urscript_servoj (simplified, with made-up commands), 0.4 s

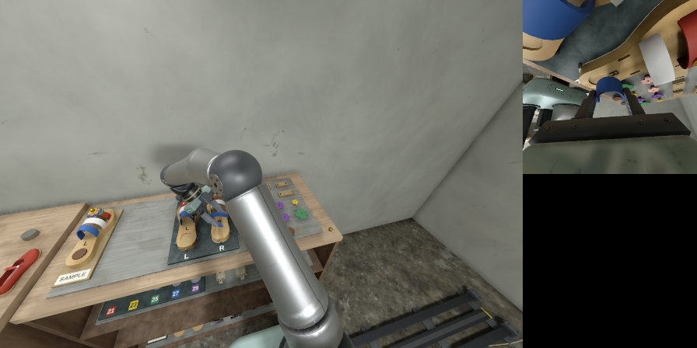R joints -23 39 13 84 -23 95 -19, 475 187 88, -31 -55 -78, 87 -50 1, 49. Torso joints 463. Base. Camera 17 129 624, 77 -19 -60, -24 -97 0
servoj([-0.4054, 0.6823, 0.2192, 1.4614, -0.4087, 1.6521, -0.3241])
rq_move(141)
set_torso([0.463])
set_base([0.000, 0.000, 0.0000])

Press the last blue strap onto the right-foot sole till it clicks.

servoj([-0.3049, 0.5139, 0.2277, 1.6104, -0.2412, 1.3418, -0.1907])
rq_move(179)
